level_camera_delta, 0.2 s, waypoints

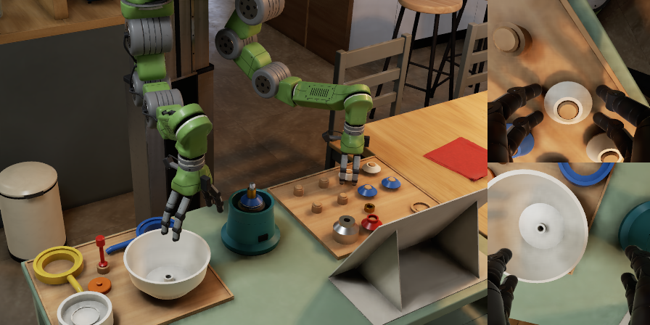R -102 960 1292, 0 100 0, 66 0 75, 126, tips 18 -74 147, 18 74 147, -18 74 147, -18 -74 147. L 341 1118 1743, 0 100 0, 16 0 99, 62, tips 19 39 147, 18 -39 147, -18 -39 147, -18 39 146. Base. Camera 1144, 1 53 85, 100 -2 0

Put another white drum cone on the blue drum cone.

R500500500r500500500 L499500499500500500482t499492500i500508500m500508500r500492500 B500500500
